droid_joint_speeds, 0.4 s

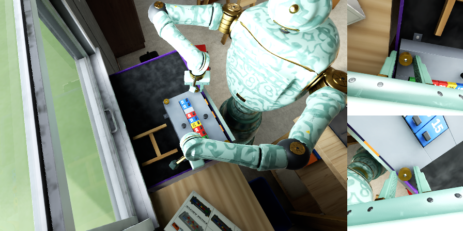R joints 108 45 -100 136 -116 100 11, 324 -156 93, 0 0 -100, 74 -67 0, 36. L joints 102 15 -98 67 -115 105 -1, 562 87 92, -1 0 -100, -33 -94 0, 36. Torso joints 368. Base. Camera 676 194 907, -20 -35 -91, -77 63 -8

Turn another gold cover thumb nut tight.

[0.19, -0.03, -0.21, -0.01, 0.14, -0.20, -2.17, 0.68, -0.14, 0.01, 0.24, 0.00, -0.29, 0.19, 2.16, 0.67, 0.001, 0.000, 0.000, 0.000]
